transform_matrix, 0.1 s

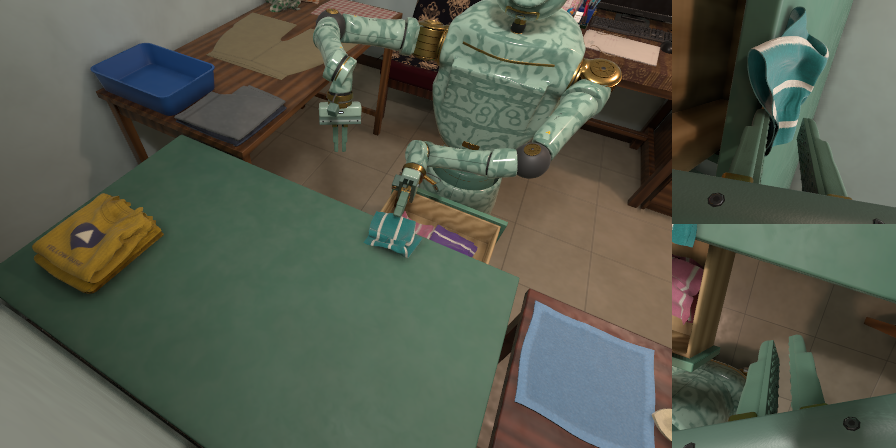R 569 -311 890, 20 16 -97, 51 -86 -4, 10. L 632 -88 789, 94 10 -34, 34 3 94, 24. Base. Camera 1311 67 1541, -57 -29 -77, -49 87 3
right matrix: 0.836 0.510 0.202 0.569 0.485 -0.859 0.164 -0.311 0.257 -0.039 -0.966 0.890; gripper: 0.010
left matrix: -0.108 0.336 0.936 0.632 0.994 0.034 0.103 -0.088 0.003 0.941 -0.338 0.789; gripper: 0.024
base: 0.000 0.000 0.000

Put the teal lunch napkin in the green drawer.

left matrix: -0.108 0.337 0.935 0.639 0.994 0.034 0.103 -0.087 0.003 0.941 -0.338 0.789; gripper: 0.012
